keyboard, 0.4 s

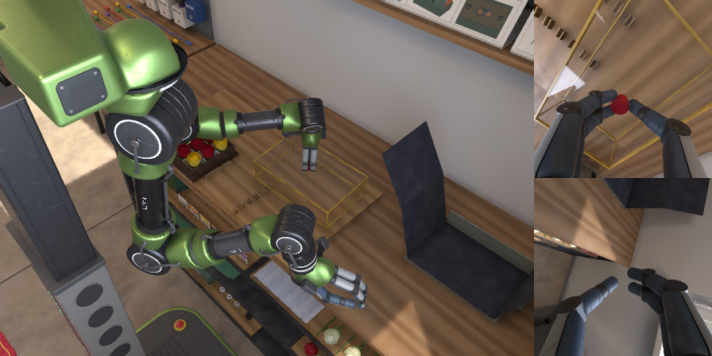R 156 918 546, 76 62 -20, 60 -79 -16, 13, tips 0 -15 146, 12 14 146, -12 14 147. L 99 1038 1088, -1 100 -7, 15 7 99, 12, tips 0 14 143, 12 -16 146, -12 -15 146. Base. Camera 1164, -2 71 70, 100 3 0

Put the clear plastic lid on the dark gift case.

R> x1 L> a46 r53 w25 x12 middle 0 1 -1
